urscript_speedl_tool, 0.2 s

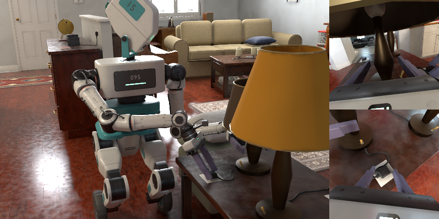R 176 675 1285, 48 85 -21, -40 0 -92, 67. L 369 603 1352, 20 6 -98, -98 0 -20, 104. Camera 697, -1 30 96, 100 3 0

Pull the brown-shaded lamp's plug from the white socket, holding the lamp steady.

speedl(in_tool([-0.001, 0.001, -0.002, 0.00, 0.00, 0.00]), a=5) # right
rq_move(201) # right
speedl(in_tool([0.000, -0.003, -0.003, 0.00, 0.02, 0.04]), a=5) # left
rq_move(127) # left
